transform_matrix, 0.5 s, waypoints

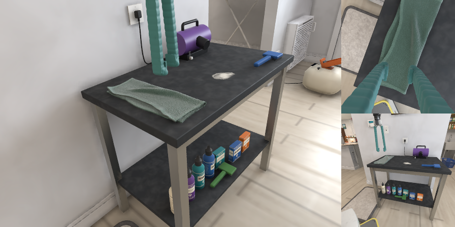R 576 593 936, 1 -1 -100, 86 -50 2, 55. Camera -186 582 1202, 86 1 -51, -3 -100 -7
matrix: 0.505 0.863 0.013 0.576 0.863 -0.505 -0.014 0.593 -0.006 0.018 -1.000 0.936; gripper: 0.055

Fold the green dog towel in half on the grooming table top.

matrix: 0.510 0.860 0.000 0.569 0.860 -0.510 -0.004 0.604 -0.003 0.002 -1.000 0.937
